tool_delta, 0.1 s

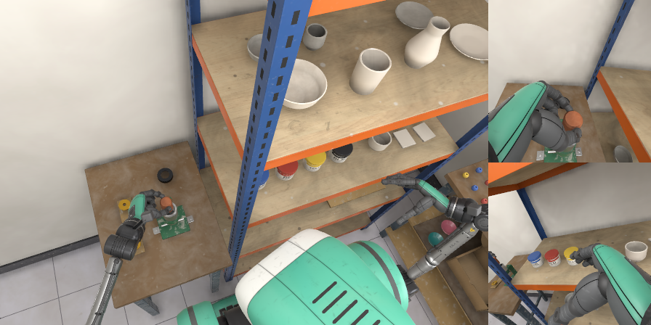R 497 922 387, -82 56 -12, -23 -12 97, 96, tips 15 -12 123, 21 106 124, 4 106 125, -13 107 122, -28 104 102. L -155 1033 404, 62 69 38, 52 0 -85, 18, tips 15 -25 124, 15 -70 125, 6 -45 63, -10 -43 56, -22 -42 50. Camera 2058, 7 88 47, 100 -8 0

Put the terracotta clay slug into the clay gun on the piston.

R500500500t500500500i500500500r500500500 L495500509500500500485t500489497i501512497m500501500r500500500l500500500
